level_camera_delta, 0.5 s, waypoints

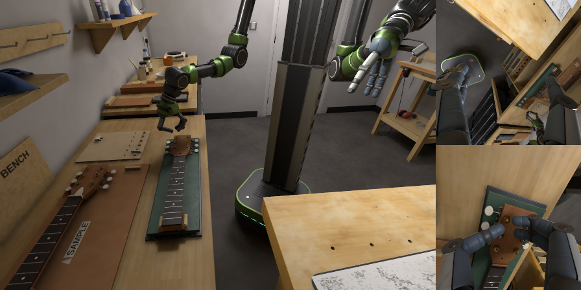R -200 476 824, 12 99 8, 87 -14 47, 12, tips 0 -14 129, 12 14 131, -12 15 131. L 397 208 573, -24 96 -17, -78 -29 -56, 126, tips 0 75 145, 12 -74 147, -12 -74 147. Base. Camera 557, -1 56 83, 100 2 0

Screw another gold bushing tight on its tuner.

R500524502499489499499t500500500i500500500m500500500 L500500500
